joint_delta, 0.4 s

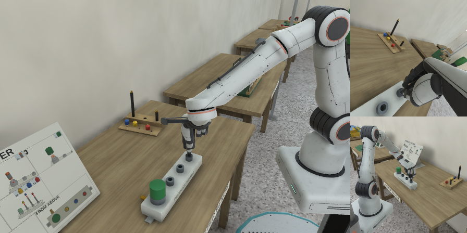R joints -14 17 111 -67 80 100, 562 -35 112, -2 -7 -100, 7 -99 7, 3, tips 21 54 175, 33 77 178, 6 79 179, -15 61 79, -32 59 72. Torso joints 475. Base. Camera 585 794 697, 3 -88 -48, -100 -4 1

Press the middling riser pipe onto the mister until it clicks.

R500500500500499501510t500493500i500508499m500508499r500499502l501499502 B500500500
